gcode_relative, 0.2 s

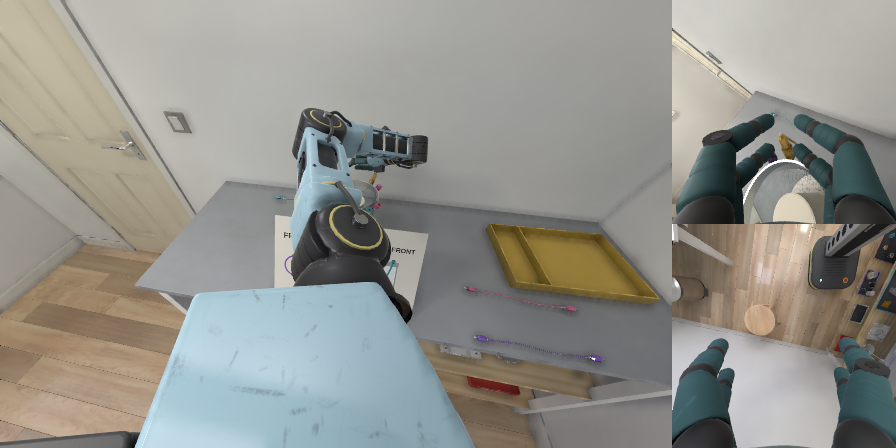R 329 -486 514, 0 0 -100, 0 100 0, 112, tips 19 -66 131, 19 66 131, -19 66 131, -19 -66 131. L 172 769 263, -64 61 -47, 75 38 -54, 19, tips 19 18 131, 19 -18 131, -19 -18 131, -19 18 131. Base. Head 86 46. Camera 57 81 671, 5 69 -72, 100 -7 0

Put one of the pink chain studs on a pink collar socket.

T2 G91 G1 X19.4 Y-12.7 Z2.4 A-10.1 B0.1 C-6.1 S19.1
